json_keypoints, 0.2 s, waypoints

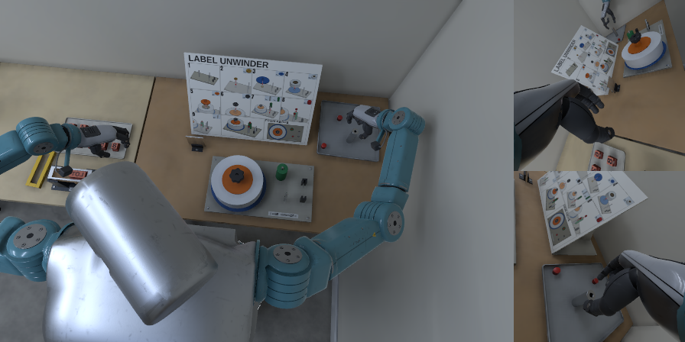R 540 -469 111, -1 1 -100, 79 61 0, 32, tips 15 15 124, 15 79 125, 6 43 74. L 356 257 203, 0 0 -100, -67 75 0, 43, tips 15 -18 124, 21 -76 126, 4 -75 126. Base. Camera 34 -185 1077, 32 3 -95, 10 -100 0
{"right": {"points": [540.4, -470.2, 231.2, 519.4, -484.4, 111.1, 560.1, -452.7, 111.3], "thumb": [14.7, 14.7, 124.1], "index": [14.5, 79.0, 125.3], "middle": [6.4, 43.4, 74.4]}, "left": {"points": [355.6, 256.0, 322.9, 335.1, 280.0, 203.0, 377.0, 233.2, 202.9], "thumb": [14.8, -17.8, 124.4], "index": [21.2, -75.8, 125.5], "middle": [3.8, -75.4, 125.9]}, "base": [0.0, 0.0, 0.000]}

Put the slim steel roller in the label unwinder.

{"right": {"points": [542.8, -477.1, 228.2, 522.0, -492.1, 108.1, 563.1, -460.8, 108.2], "thumb": [14.8, 14.6, 124.1], "index": [14.6, 79.6, 125.4], "middle": [6.4, 44.0, 74.5]}, "left": {"points": [355.6, 256.1, 322.9, 335.2, 279.9, 202.9, 376.7, 233.4, 202.9], "thumb": [14.9, -17.8, 124.4], "index": [21.0, -75.3, 125.5], "middle": [3.8, -75.5, 125.8]}, "base": [0.1, -0.1, 0.000]}
